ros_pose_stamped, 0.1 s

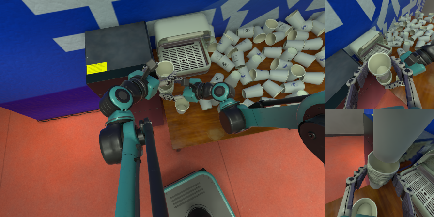R 696 -105 144, 64 55 -53, 65 -76 1, 67. L 696 -95 297, 45 -70 -56, -84 -54 0, 65. Camera 389 30 813, 32 -11 -94, -43 -90 -4
right_pose: {position: {x: 0.6963, y: -0.1046, z: 0.1439}, orientation: {x: -0.819, y: -0.307, z: -0.455, w: 0.166}}
right_gripper: {position: 0.0673}
left_pose: {position: {x: 0.6957, y: -0.0948, z: 0.2970}, orientation: {x: 0.774, y: -0.423, z: 0.413, w: 0.226}}
left_gripper: {position: 0.0650}

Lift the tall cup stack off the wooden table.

right_pose: {position: {x: 0.6944, y: -0.1025, z: 0.1448}, orientation: {x: -0.818, y: -0.309, z: -0.455, w: 0.168}}
right_gripper: {position: 0.0640}
left_pose: {position: {x: 0.6956, y: -0.0945, z: 0.2967}, orientation: {x: 0.775, y: -0.423, z: 0.412, w: 0.226}}
left_gripper: {position: 0.0648}
